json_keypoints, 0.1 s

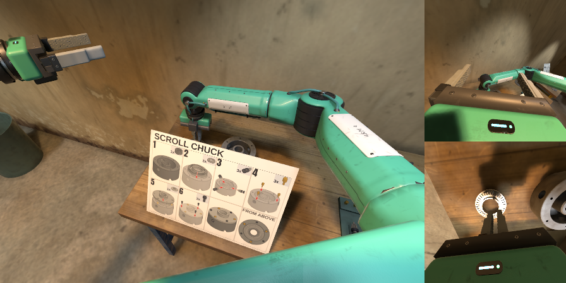R 675 -59 77, 0 1 -100, -42 -91 -1, 10. L 576 150 509, 43 -90 -7, -89 -44 14, 110. Base. Camera 131 -14 690, 63 -12 -76, -19 -98 0
{"right": {"points": [675.0, -59.4, 196.7, 681.0, -45.1, 76.8, 668.7, -72.0, 76.6]}, "left": {"points": [523.6, 257.5, 517.0, 518.1, 121.1, 517.5, 633.4, 178.4, 499.6]}, "base": [0.0, 0.0, 0.000]}

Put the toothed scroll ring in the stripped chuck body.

{"right": {"points": [676.9, -55.2, 192.5, 690.0, -25.4, 72.6, 663.4, -83.7, 72.4]}, "left": {"points": [524.5, 258.6, 516.5, 519.0, 122.2, 516.9, 634.4, 179.5, 499.1]}}
